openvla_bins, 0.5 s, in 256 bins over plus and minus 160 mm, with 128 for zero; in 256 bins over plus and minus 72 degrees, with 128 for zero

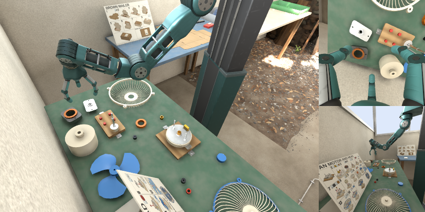R -356 -63 803, -4 72 69, 49 62 -62, 106, tips 0 -61 152, 53 30 153, -53 30 152. Base. Camera 1479, 5 -72 -69

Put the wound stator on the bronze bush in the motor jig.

126 157 156 128 128 128 182 128 128 128 128 128 128 128 128 128 128 128 128
